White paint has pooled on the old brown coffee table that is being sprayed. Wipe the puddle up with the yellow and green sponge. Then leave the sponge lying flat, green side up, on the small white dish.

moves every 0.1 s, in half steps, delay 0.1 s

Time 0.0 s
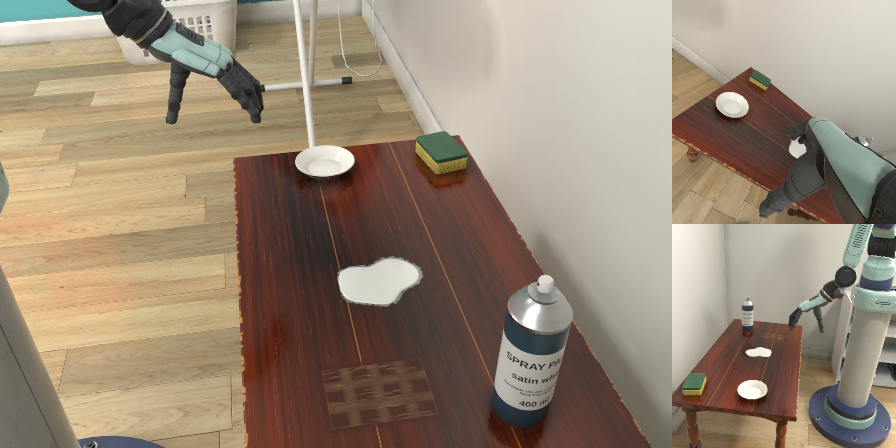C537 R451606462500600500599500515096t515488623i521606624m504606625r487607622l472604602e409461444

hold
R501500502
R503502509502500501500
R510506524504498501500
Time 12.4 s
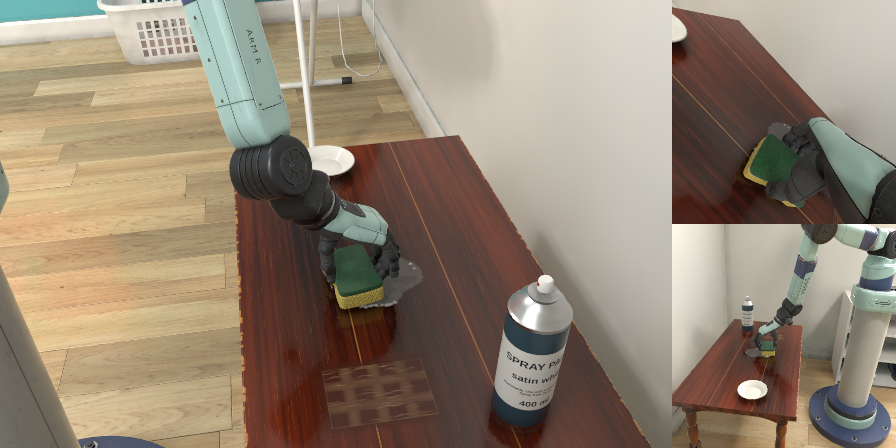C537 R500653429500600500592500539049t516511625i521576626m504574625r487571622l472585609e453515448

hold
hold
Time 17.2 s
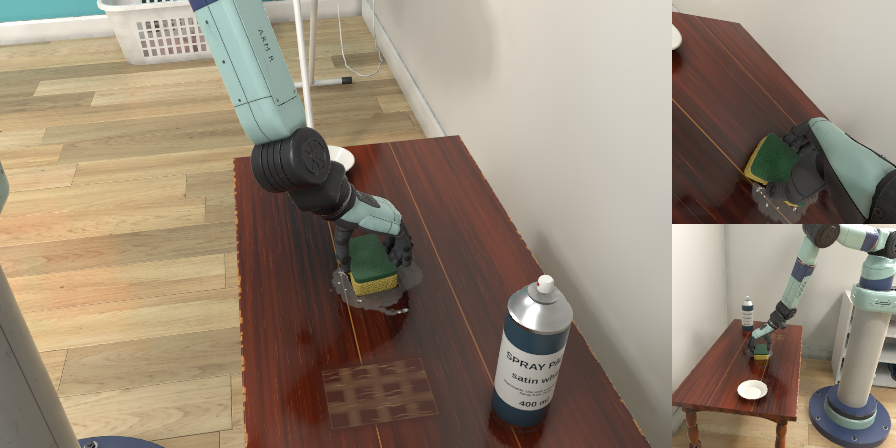C537 R505655438500600501592500539049t515511625i521575626m504574625r487571622l472585609e451518451

R454502474
R462502474
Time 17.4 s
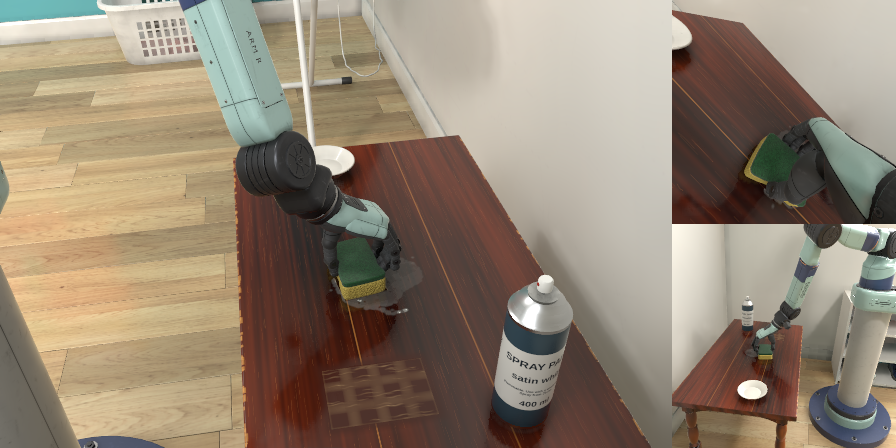C537 R501655435500600500592500539049t515511625i521575626m504574625r487571622l472585609e449518452

R468502476
R471502477
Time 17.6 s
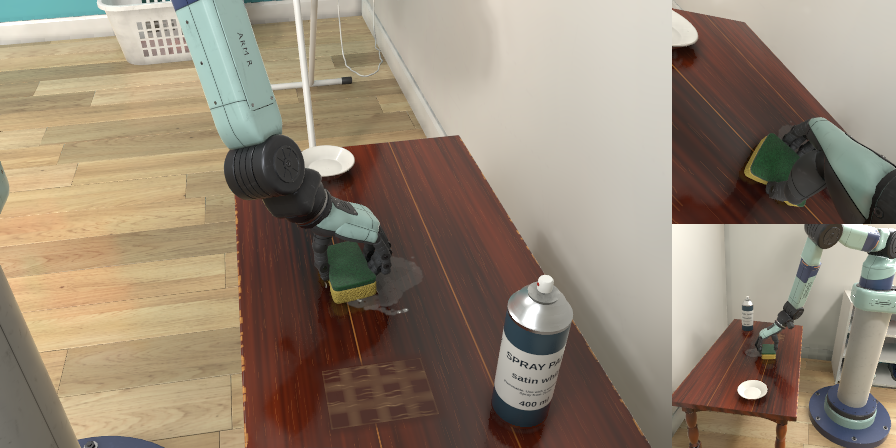C537 R498655433500600500592500539049t515511625i521575626m504574625r487571622l472585609e448518452

R471502477
R474502475
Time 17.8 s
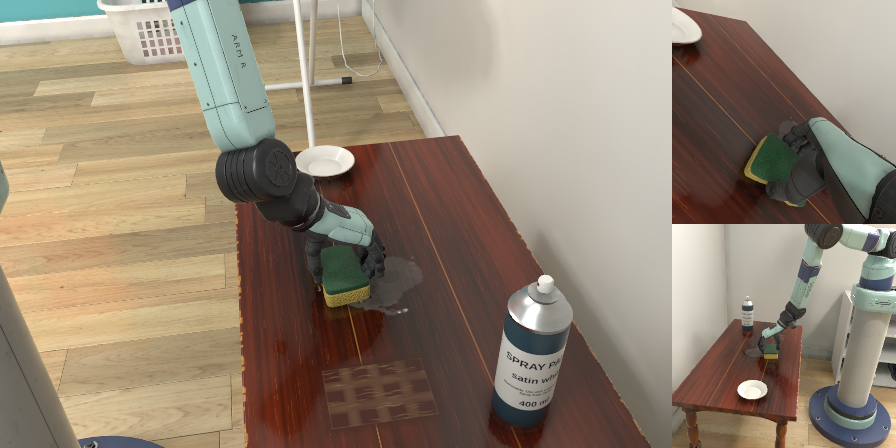C537 R496655432500600500592500539049t515511625i521575626m504574625r487571622l472585609e448518453

R474500475e494508507
R474496475e494506507
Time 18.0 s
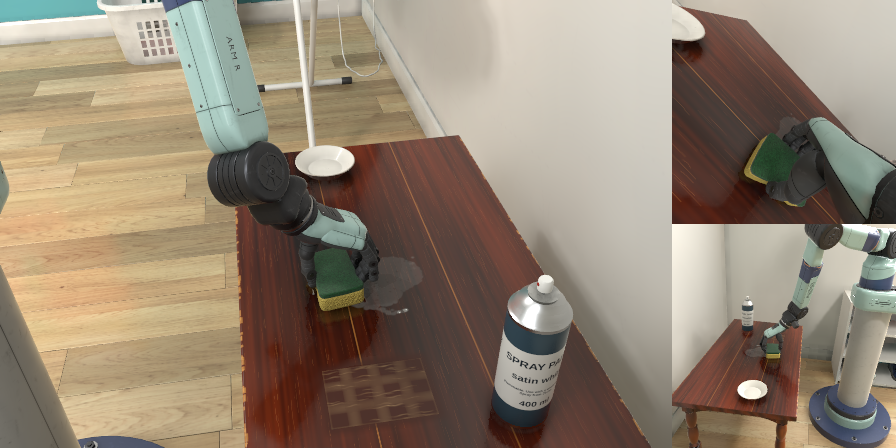C537 R494655430500600500592500539049t515511625i521575626m504574625r487571622l472585609e448518453

R475480480
R477462485
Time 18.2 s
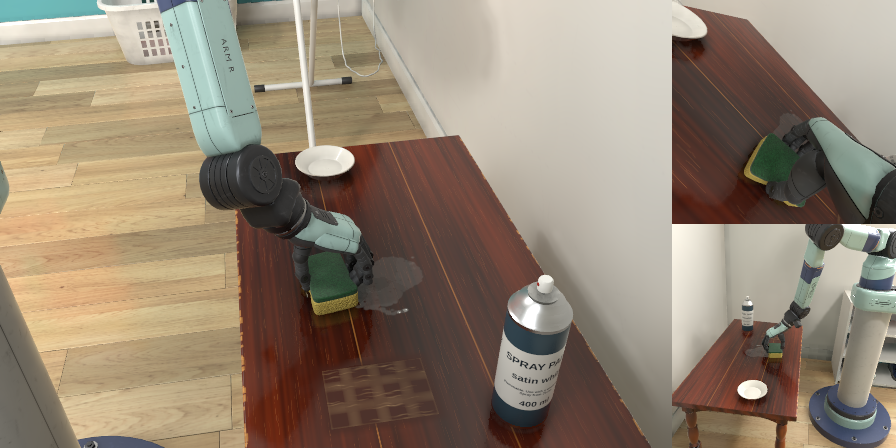C537 R491655428500600500592500539049t515511625i521575626m504574625r487571622l472585609e447519453

R482450490
R485448493
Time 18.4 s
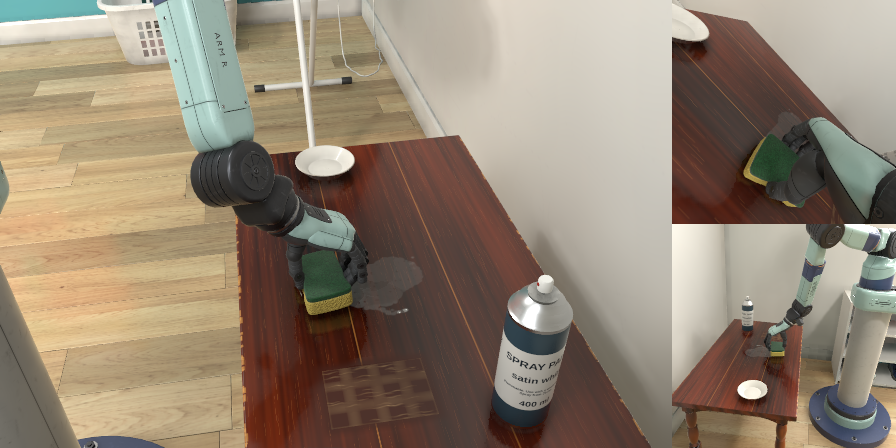C537 R490651427500600500592500539049t515511625i521575626m504574625r487571622l472585609e447517454

R491464495
R496480499
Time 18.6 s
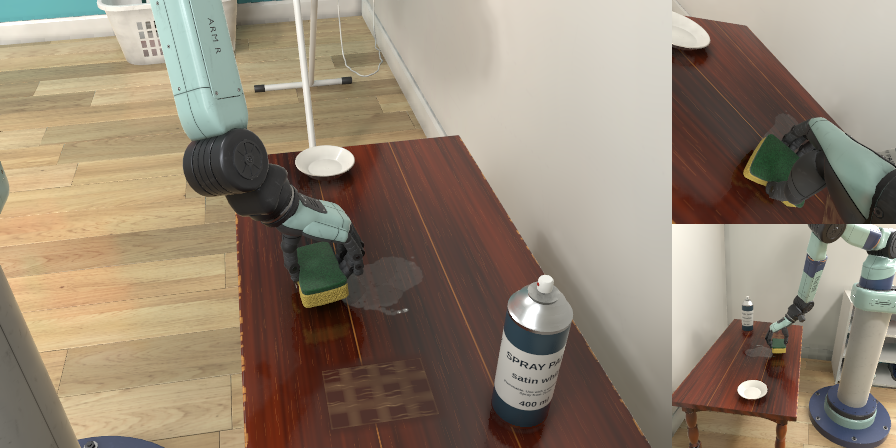C537 R488647426500600500592500539049t515511625i521575626m504574625r487571622l472585609e446513453

hold
hold
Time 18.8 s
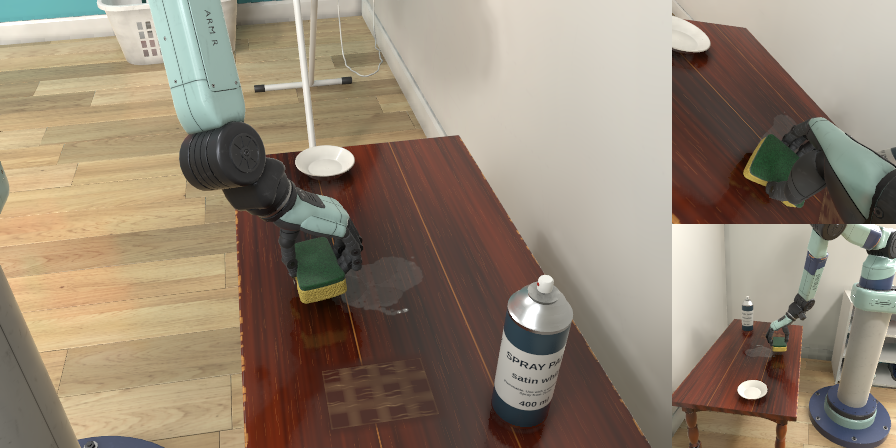C537 R488646426500600500592500539049t515511625i521575626m504574625r487571622l472585609e446511453

hold
R503506518
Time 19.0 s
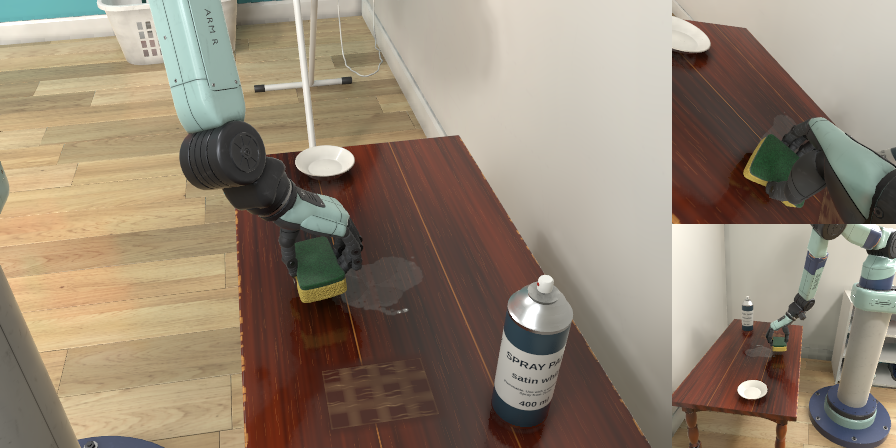C537 R488646426500600500592500539049t515511625i521575626m504574625r487571622l472585609e446511453

R504514535
R505524554e475516522
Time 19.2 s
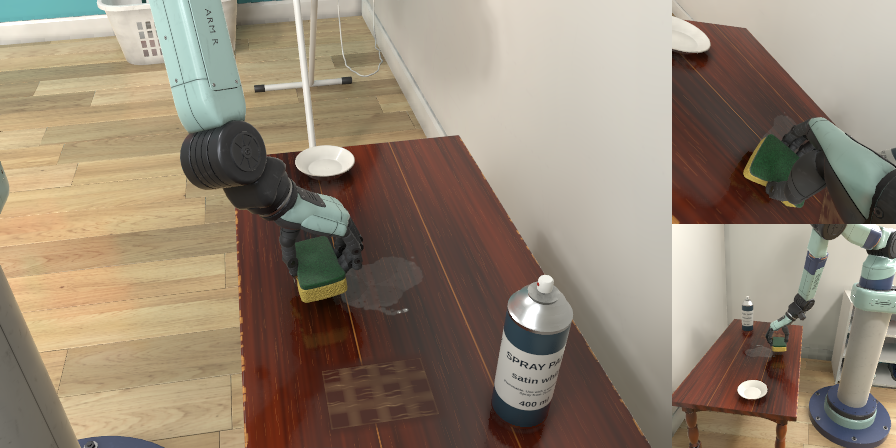C537 R488646427500600500592500539049t515511625i521575626m504574625r487571622l472585609e446511453

R506532558
R506538550
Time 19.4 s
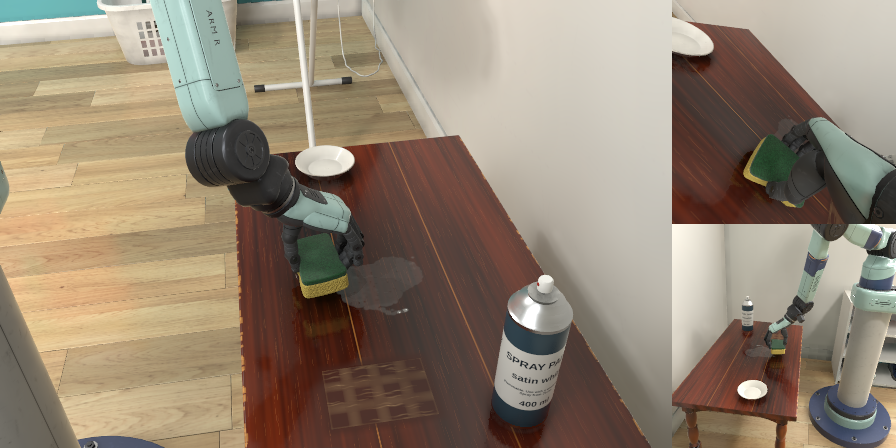C537 R489648431500600500592500539049t515511625i521575626m504574625r487571622l472585609e444511454

R507540533
R507532511
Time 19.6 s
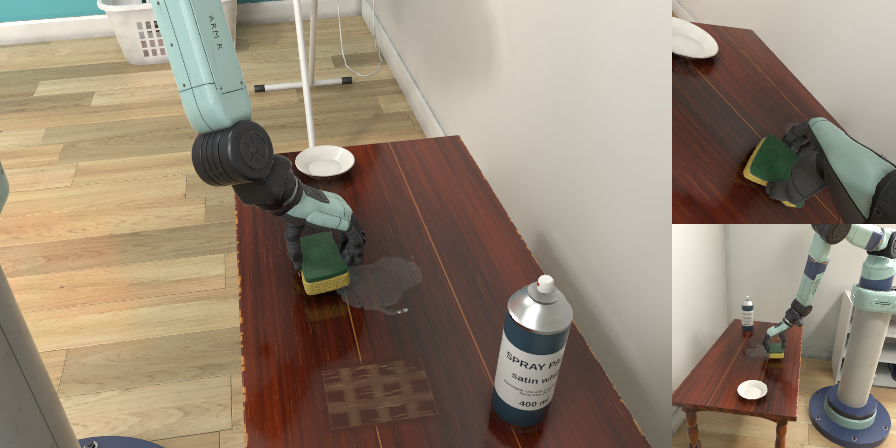C537 R489651435500600500592500539049t515511625i521575626m504574625r487571622l472585609e442514456

R508524494
R512512483
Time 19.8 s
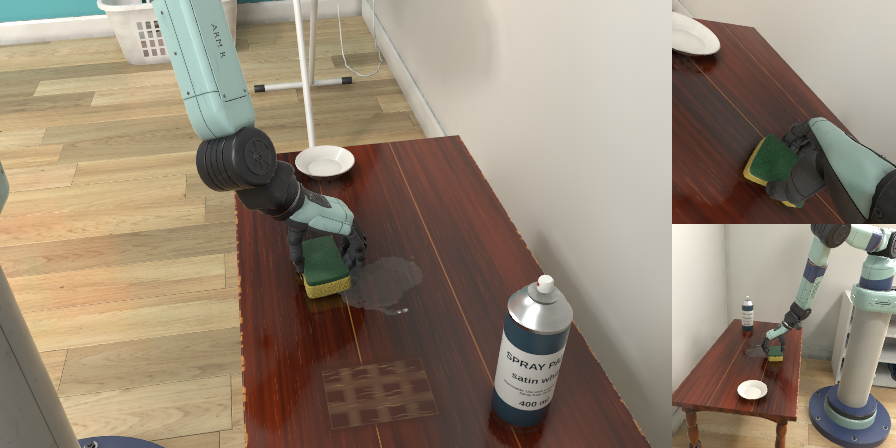C537 R490654436500600500592500539049t515511625i521575626m504574625r487571622l472585609e442516457

R511506476
R512502472
